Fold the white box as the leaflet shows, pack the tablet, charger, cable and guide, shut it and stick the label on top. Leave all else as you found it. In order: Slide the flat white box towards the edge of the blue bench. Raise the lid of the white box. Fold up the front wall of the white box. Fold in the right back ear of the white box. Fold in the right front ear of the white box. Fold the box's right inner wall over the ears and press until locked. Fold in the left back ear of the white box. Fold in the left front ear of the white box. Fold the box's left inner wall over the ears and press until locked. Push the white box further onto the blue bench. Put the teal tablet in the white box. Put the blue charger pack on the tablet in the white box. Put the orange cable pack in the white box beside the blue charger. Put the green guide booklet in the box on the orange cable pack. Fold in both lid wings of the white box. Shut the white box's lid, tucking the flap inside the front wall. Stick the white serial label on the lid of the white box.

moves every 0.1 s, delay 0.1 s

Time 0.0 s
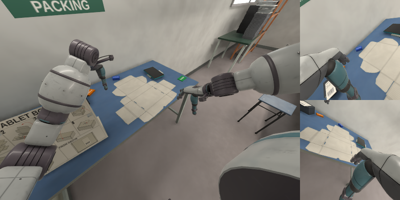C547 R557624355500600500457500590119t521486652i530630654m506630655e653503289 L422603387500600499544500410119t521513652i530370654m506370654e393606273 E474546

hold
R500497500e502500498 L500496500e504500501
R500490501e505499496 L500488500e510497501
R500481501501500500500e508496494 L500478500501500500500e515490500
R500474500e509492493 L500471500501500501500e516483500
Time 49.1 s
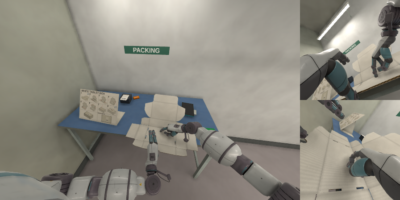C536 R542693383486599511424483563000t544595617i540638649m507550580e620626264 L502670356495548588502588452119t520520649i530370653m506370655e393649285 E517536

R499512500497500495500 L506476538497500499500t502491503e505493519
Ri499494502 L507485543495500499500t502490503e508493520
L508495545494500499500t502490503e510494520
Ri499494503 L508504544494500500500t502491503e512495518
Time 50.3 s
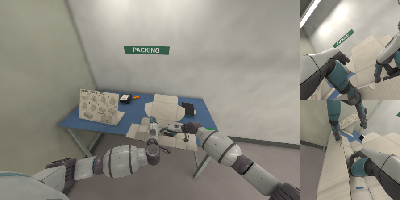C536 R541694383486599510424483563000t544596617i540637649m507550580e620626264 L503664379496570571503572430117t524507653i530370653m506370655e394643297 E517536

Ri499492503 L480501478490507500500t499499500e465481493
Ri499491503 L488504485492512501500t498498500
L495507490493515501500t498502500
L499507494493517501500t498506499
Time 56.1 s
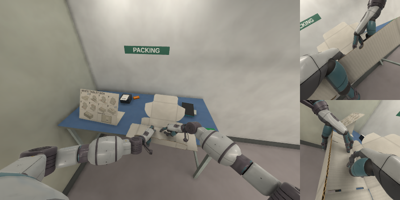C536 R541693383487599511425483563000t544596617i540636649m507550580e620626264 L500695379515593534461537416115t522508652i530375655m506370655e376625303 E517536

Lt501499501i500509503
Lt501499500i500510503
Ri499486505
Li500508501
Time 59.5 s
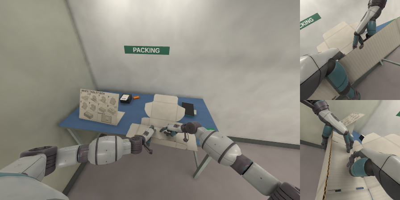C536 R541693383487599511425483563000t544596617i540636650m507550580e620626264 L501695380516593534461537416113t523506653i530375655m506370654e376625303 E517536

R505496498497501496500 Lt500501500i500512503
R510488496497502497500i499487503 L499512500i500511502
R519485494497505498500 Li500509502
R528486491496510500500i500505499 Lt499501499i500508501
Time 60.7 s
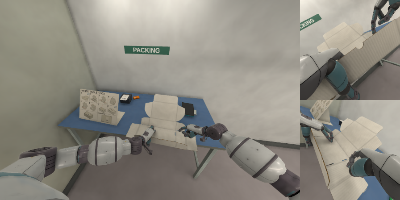C536 R576681368485599500464495593000t544596617i540636650m507550580e641617241 L501695379516592535461538416113t522506653i529375655m506369655e376626302 E517536

R530497501490513502500 Li501499500m500501500
R520499514486509502500 Li501499500
R510499524483506502500
R506499530481504502500 Li501500500m500503501
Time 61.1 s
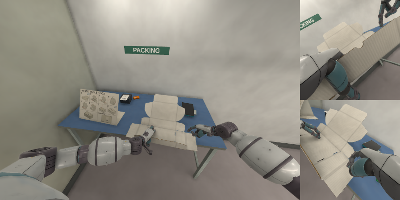C536 R589679367481597489482508598000t544596617i540636650m507550580e643614241 L500695379516593534461538416116t523506653i529372654m506368654e376626303 E517536

R505500532481504502500
R505499532481504502500 Li502499500m500504501
R502500530483503502500 Lt499500500
R496501527485502501500 Lm500505501
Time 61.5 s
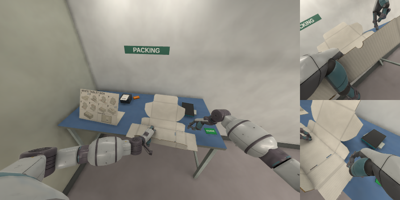C536 R592677378475590464488534593000t544596617i540636650m507550580e634611263 L500695379516592535461538416116t523506653i530372654m506368654e376626302 E517536

R488501521489502500500 Lt499501500i501499499
R478499513494501500500e484494523 Li501498499
R475496501497501500500 Lm499505502
R476489488499502500500 Li501496499m499505502
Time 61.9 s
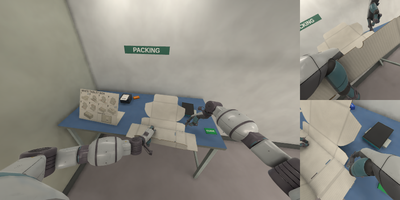C536 R586676385471582450489549586000t544596617i540636650m507550580e623608278 L501695379516592535461538416116t522507653i530373654m506368654e376626302 E517536

R478485479501502500500
R476485475502502500500 Li502495498m499506501
R471490476505502499500 Lt501500500
R467497479509501498500i501499500
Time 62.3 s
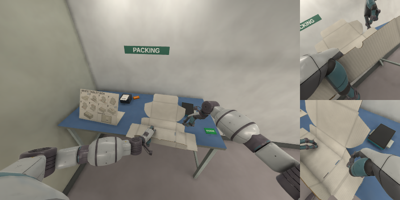C536 R576670378471583452493548587000t544596617i539637649m507550580e628609272 L500695379516592535461539416117t522507652i530371654m506368654e376626302 E517536

R465504484513500497500
R466511491515500496500i502499500 Li501495499m500506502
R468516498517500496500e499515485 Lm500507502
R470520506518499496500e495517488 Li500496499
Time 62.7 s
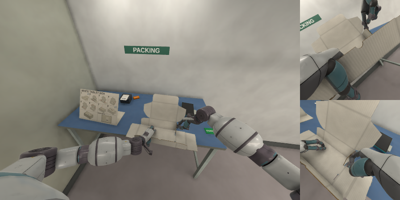C536 R562670372475592469496532595000t544596617i539636649m507550580e632614263 L500695379516592535461538416117t523507653i531371654m506368654e376626302 E517536

R474523511518499496500e490520491 Li499499500
R478526516517500495500e486522493 Li499503501m500508502
R485524517516500495500
R491519515513499497500 Lt499500499
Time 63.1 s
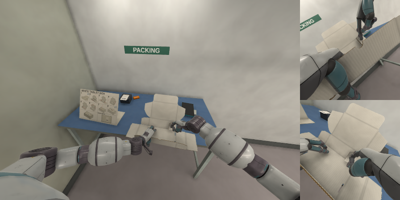C536 R551679377482598494497506600000t544596617i541635650m507550580e628622259 L500695379516592535461538416118t523507653i530368653m506369654e376626302 E517536

R499508510508500498500i500501500
R506492504504500499500 Lt499499500
R511480495502499499500 Lt500500501m499508502
R512475484503498498500i499501500 Li499501500
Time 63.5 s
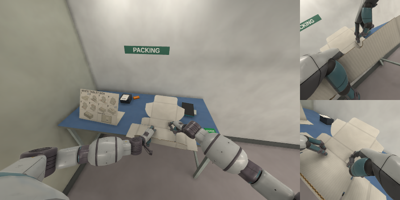C536 R549682381486599507497493600000t544596617i541636650m507550580e626626257 L501695379516592535461539416118t522507652i530370653m506369654e376626302 E517536

R511476472505497497500 Lt501500500m499509503
R509480461507496496500i499500500e527489465
R510486455508496496500 Lm500509503
R513495452508497497500
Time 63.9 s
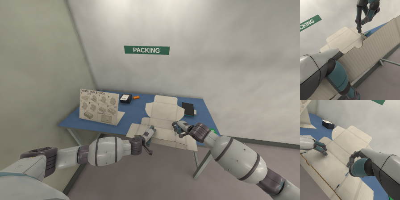C536 R554671369490598514492485599000t544596617i540637650m507550580e635621246 L501695379516592536461539417117t522507652i529370653m505369654e376626302 E517536

R516503451508498498500
R519508451508500498500 Li501500500
R518512452507501498500 Lm500509502
R516516454506502498500e510493447
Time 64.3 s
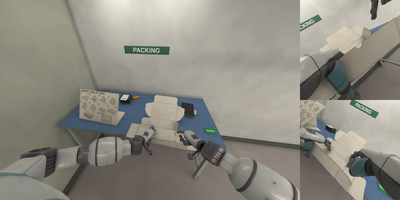C536 R560670349493596527489473596000t544596617i540636650m507550580e644619222 L501695379516592536461539417117t522507652i530370653m506369655e376626302 E517536

R511522460504504498500e504498454
R506529468502505499500e495507465
R503530483500505499500e492512480 Lm500510502
R505522503497504499500
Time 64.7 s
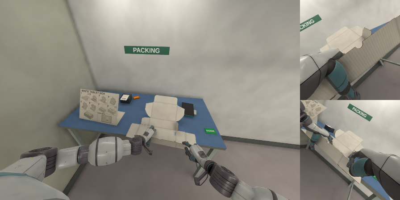C536 R565678331497594534493466594000t544596617i540636650m507550580e645619203 L501695380516592535461539416117t522507652i530370653m506369655e376626302 E517536

R506510523495501499500
R505501537491498499500
R498496542488496499500 Lt500501500
R488492541487495499500i501501500 Lt499504501
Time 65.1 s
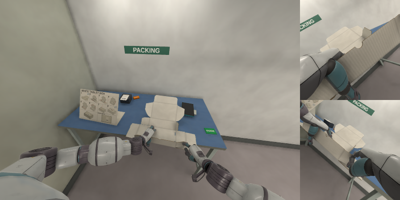C536 R567683337499596527494473596000t544596617i540635650m507550580e644621210 L500695380515592535461539416117t522507652i530370653m506369654e376626302 E517536

R477491534486494499500e492496560 Lt499505500
R468490525486494498500i501502499e487497559
R463491514487494498500 Lt500503500
R461493500488495498500
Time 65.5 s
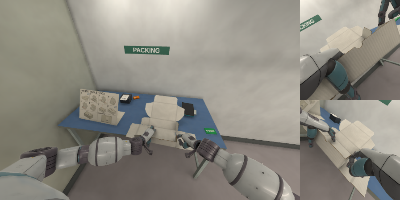C536 R559679351499600508486492599000t544596617i540635650m507550580e640620235 L501695380515592536461539416119t522512652i530370653m506370654e376626302 E517536

R467494492490496498500
R477494489494498499500
R489490493
R501482502
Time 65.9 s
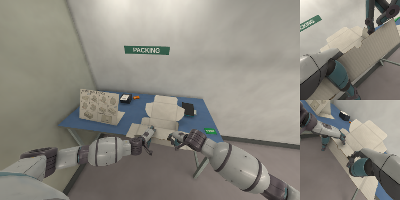C536 R545676348502600494480506598000t544596617i540637649m507550580e635622247 L501696379516592536461539417119t522515651i530370653m506369654e376626302 E517536

R511477508502501500500 Lt500498501m500511502
R517480508506504500500e512489492
R520487504509507501500i500499500 Lt500498501
R522495500512509501500
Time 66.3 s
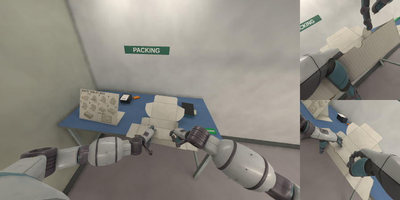C536 R548668349502600498483502598000t544596617i541637649m507550580e637618246 L501696379516592536461539417119t522514652i530370653m506369654e376626302 E517536

R522502496515511501500
R522504496516511500500
R521504496516511500500 Lt499500500
R521504497515512500500 Lm500511502
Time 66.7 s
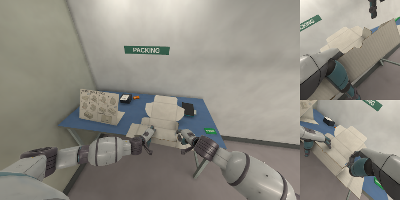C536 R557666349502598518498482598000t544596617i540636649m507550580e641620232 L500695380516592536461539416119t522513652i530370653m506369654e376626302 E517536

R519505496514511500500 Lt499500500
R516504498512508500500
R511504499508505500500e499505484
R505503501504503500500e500502493
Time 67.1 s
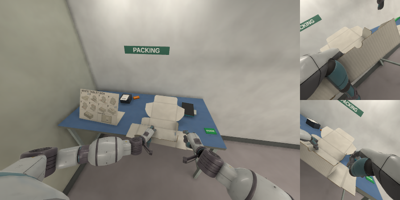C536 R565667347505593537512463592000t544596617i540636649m507550580e640625219 L501695380516592536461539416119t521513652i530370653m506369654e376626302 E517536

R501503501 Lt500501500
hold
hold
hold
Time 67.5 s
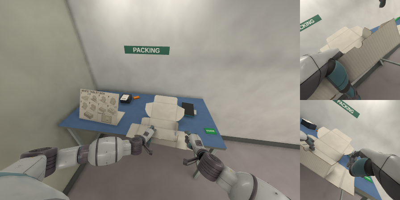C536 R567667347506591540514460590000t544596617i540636649m507550580e640625217 L501695380515592535461539416119t521514652i530370653m506370654e376626302 E517536

hold
Lt501500500
R501501502
R501502503
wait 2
Lm500511503
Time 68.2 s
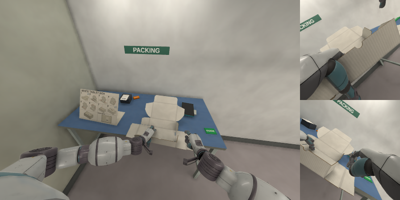C536 R567668348506591540514460590000t544596617i540636649m507550580e640626217 L501695380515592535461539416119t522514652i530370653m506370654e376626302 E517536

hold
Lt500499500
hold
Rt500497504i499500501m500499502
Rt498479521i496498502m500498518 Lt499500500
Rt490439538i493496503m499516552 Lm500511502
Rt485408531i491493504m499558568
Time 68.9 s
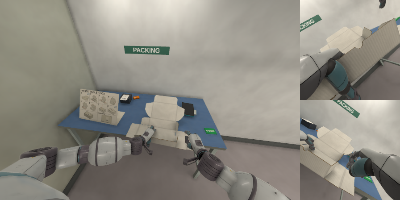C536 R567668348506591540514460590000t544590624i539636650m507548585e640626217 L501695380515592536461539416119t522513652i530370653m506370655e376626302 E517536

Rt483416513i493495503m498570551 Lt500500499
Rt486449498m499555520
Rt491477495m500527501 Lt500499500
Rm500516500
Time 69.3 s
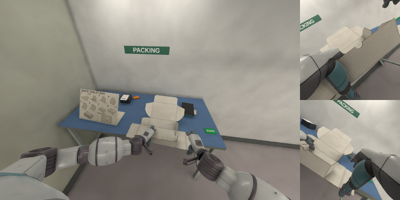C536 R567668348506591540514460590106t526495654i530629654m506614655e640626217 L501695380515592536461539416119t521513651i530370653m506370655e376626302 E517536

Lt500498501
Lt500497501
Lt501496501
hold
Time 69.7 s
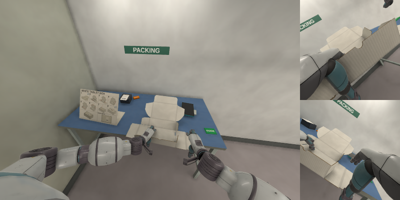C536 R567668348506591540514460590119t522486652i529627654m506630655e640626217 L501695380515592536461539416119t522511652i530370653m506370655e376626302 E517536

hold
hold
Lt500499500
hold
Lt500499500m500511501
Lt499501500
hold
Lm500511502
Lt500499500
Lt500499500
hold
Lt500499500
Lm500511503
Lt500501500
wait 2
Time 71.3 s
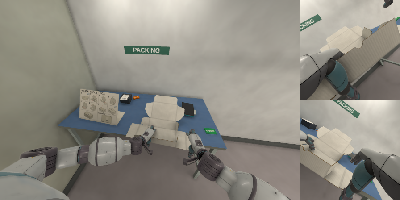C536 R567668348506591540514460590119t522486652i529627654m506630655e640626217 L501695380515592535461539416117t522508653i530370653m506369654e376626302 E517536

hold
Lt501499500
hold
hold
Lt500499501
Lt500501500
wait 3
Lt499500500
Lt499499500m500512503
hold
hold
Lt500499500
Lm500511502
Lt500501500
hold
hold
Lt500501499
Lt500499500
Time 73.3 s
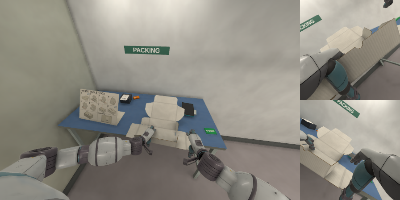C536 R567668348506591540514460590119t522486652i529627654m506630655e640626217 L501695380516592536461539417118t522508653i530370653m506370655e376626302 E517536

Lt500500499
Lm499511501
hold
hold
Lm500511502
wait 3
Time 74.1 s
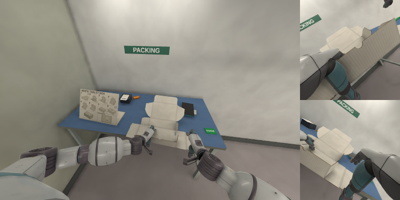C536 R567668348506591540514460590119t522486652i529627654m506630655e640626217 L501695380515592535461539416118t522509652i530370653m506370654e376626302 E517536

hold
hold
Lt501500501
hold
hold
Lm500511503
hold
hold
Lt499500500
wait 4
Lt500499500
R501501502502500500500 Lt500498500
R502502502504500499500
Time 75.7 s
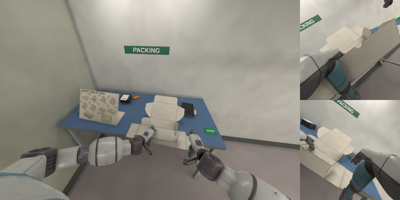C536 R567668348506591540514460590119t522486652i529627654m506630655e640626217 L501695380516592536461539417118t522508653i530370653m506370655e376626302 E517536

R504504503508500499500 Lt500498501
R506505505513500498500
R508508505517500497500
R508508505519500497500e488516476 Lt499500500m500512502
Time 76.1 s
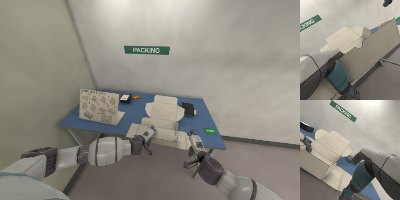C536 R569668349508586550514449585119t522486652i529627654m506630655e638628212 L501695379516592536461539417116t522506653i530370653m506369655e376626302 E517536

R507510503519500498500e485517476 Lt499502499
R506512502519500497500e481520477
R504515499520501497500e477522478
R501518496520501497500e477521482 Lt500499501
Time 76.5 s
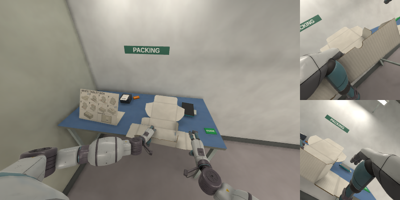C536 R572671351511569572511427568119t522486652i529627654m506630655e632635202 L501695380516592536461539417117t522507653i530370653m506370654e376626302 E517536

R499518495519500497500 Lt501498501
R499519495519500497500 Lt501499500
R499518498517500498500 Lt500501499
R500515504514500498500 Lt500502499
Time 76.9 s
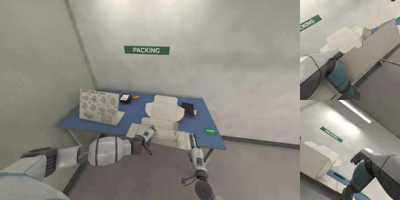C536 R572677349515545588507411544119t522486652i529627654m506630655e623643197 L501695380516592536461539417116t522506653i530370653m506370654e376626302 E517536

R503509512509500498500 Lt501500500
R504504519504500499500 Lt500498501
R505496521501499500500 Lm500511502
R505487518500497502500
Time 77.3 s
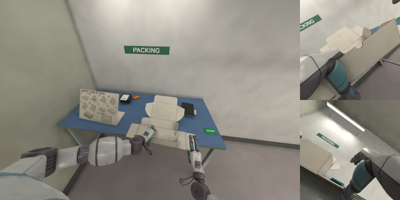C536 R573680353515531594505405531119t522486652i529627654m506630655e619647203 L501695380515592536461539416117t523507653i530370653m506370654e376626302 E517536

R504477512500494502500 Lt500500499
R502466509500492502500 Lt500502499
R500461508499493503500t500503501 Lt500501500
R498460509496495503500
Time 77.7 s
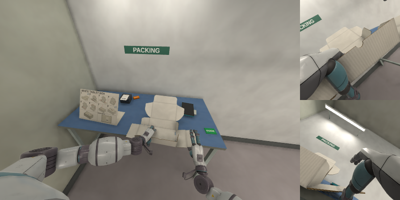C536 R574670358507531595505405531119t522484651i529627654m506630655e624642206 L501695380515592536461539416116t523506653i530370653m506369654e376626302 E517536

R496465511491498502500t499504501e511490501
R494471514487502502500e506495504
R492479515485504503500t500504501 Lt499500500
R492485515484505504500 Lt499501499i499501501m500513502
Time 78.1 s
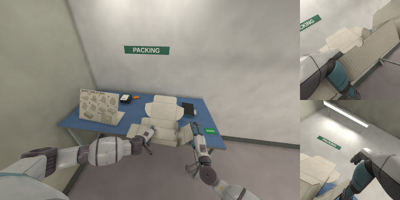C536 R573656363503542591508410542119t521485651i529627654m506630655e629638206 L501695380515592536461539416118t523507653i530370653m506368654e376626302 E517536

R494490515483505506500
R494494515482504507500 Li499502501m500514502
R494497514483503508500e508488531 Lt500498500
R493499513484503510500e507488531 Lt500498501i500501500
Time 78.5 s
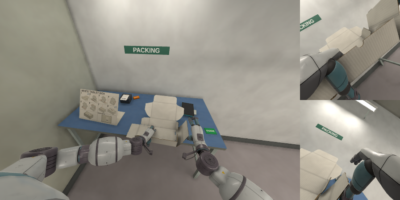C536 R570651368505563577518423562119t521487652i529627654m506630655e630637215 L501695380515592535461539416118t522508652i530370654m506368654e376626302 E517536

R493501513484503511500 Lm500514502
R492502513485503511500
R493502511487502510500t501501500 Lm500514502
R495502508490502508500 Lt500501499i500498499
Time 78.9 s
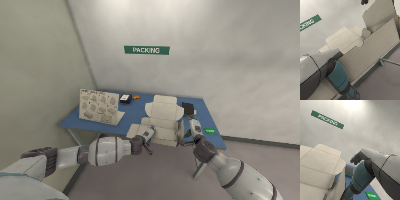C536 R567652372496579561532443576119t521488652i529627654m506630655e631633228 L501695380516592536461539416115t522507653i530372654m506369654e376626302 E517536

R498501505494501505500t502501500
Lt500501500m500514502
Rt502501500 Lt500499501i500497499
Rt502503500 Lt500499500
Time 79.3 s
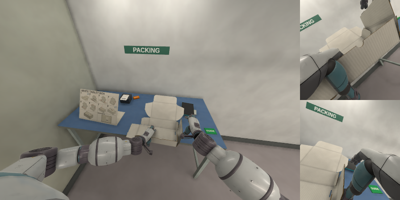C536 R565653374490584553537453580119t521489652i529627654m506630655e631632232 L501695380516592535461539416116t522508652i530372654m506369654e376626302 E517536

Li500497499m500515502
hold
Li500497499
hold
Lt500500501
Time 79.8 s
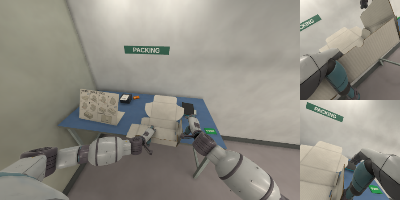C536 R565652374490584554537453580117t522491652i529627654m506630655e631632232 L501695380516592535461539416116t522507652i530371654m506369654e376626302 E517536

Li501500500
Lt499500500i500501501m500516502
Lt500501499
hold
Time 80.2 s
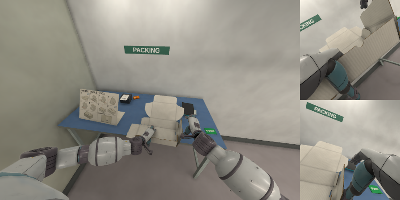C536 R565652374490584554537453580117t522491652i529627654m506630655e631632232 L501695380516592536461539417117t522507653i530369653m506369654e376626302 E517536

Lt500500499
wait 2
Lt500502500
Lm500516502
Lt500501500
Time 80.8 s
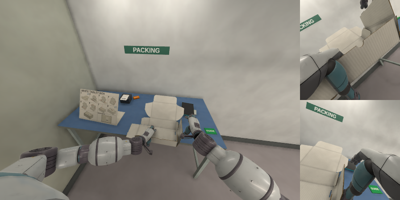C536 R565652374490584554537453580117t522491652i529627654m506630655e631632232 L501695380515592535461539416119t522509652i530370654m506369654e376626302 E517536

Lm500517502
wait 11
Rt502500500 Lm500518502
hold
hold
hold
hold
hold
hold
hold
Rt501501500
hold
hold
Rt500500501
hold
hold
hold
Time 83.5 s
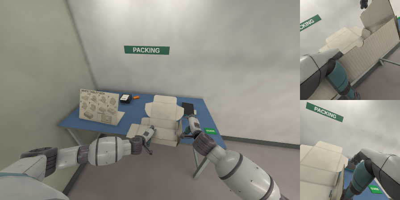C536 R565652374490584554537453580117t522491652i529627654m506630655e631632232 L501695380516592535461539417118t522509652i530370654m506369654e376626302 E517536

hold
hold
Rt501501500 Lt501500500m500519503
hold
hold
hold
hold
Lt499500500m500518502
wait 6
Lm500518501
hold
hold
hold
Lm500518502
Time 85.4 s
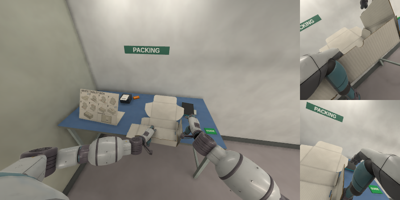C536 R565652374490584554537453580116t522492652i529627654m506630655e631632232 L501695380516592535461539417118t522509652i530371654m506370654e376626302 E517536

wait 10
Rt500500499
hold
Rt501500500
Rt501501501
Lm500518503
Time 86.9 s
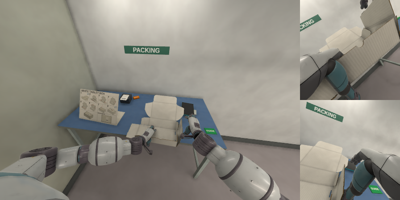C536 R565652374490584554537453580117t522491652i529627654m506630655e631632232 L501695380516592535461539417118t522509652i530371654m506370654e376626302 E517536

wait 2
Li500498499
Rt502500500 Li500499500
Lm500518502
hold
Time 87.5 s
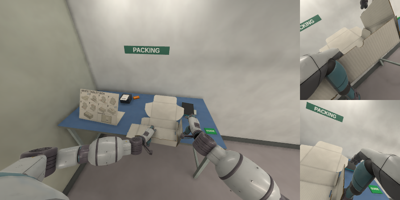C536 R565652374490584554537453580116t522492652i529627654m506630655e631632232 L501695380516592536461539417118t522509652i530370654m506370655e376626302 E517536

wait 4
R500502502499500502500
R501504503497499505500
R502506504494498510500
R503508505493497513500t501500499 Lm500518501
